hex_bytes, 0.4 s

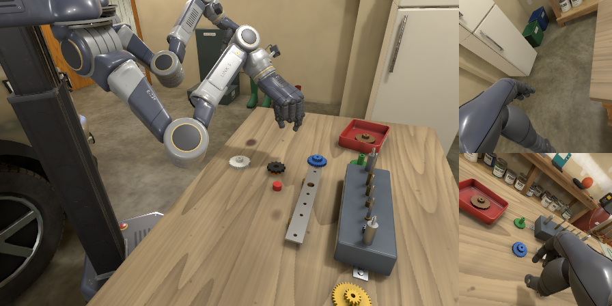R 142 331 652, 8 100 -3, 76 -8 -64, 13, tips 15 27 125, 15 67 126, 6 43 74, -10 40 66, -21 40 59. L 13 243 1108, 0 100 0, -95 0 -32, 96, tips 15 12 123, 21 -106 124, 4 -106 125, -13 -107 122, -28 -104 102. Base. Camera 429, -3 53 85, 100 5 0

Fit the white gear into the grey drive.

55E6357EE85C7C79E4DD2800800800800800800800800800800800800800800800800800800800800800000800800800800800800800800800800800800800800800800800800
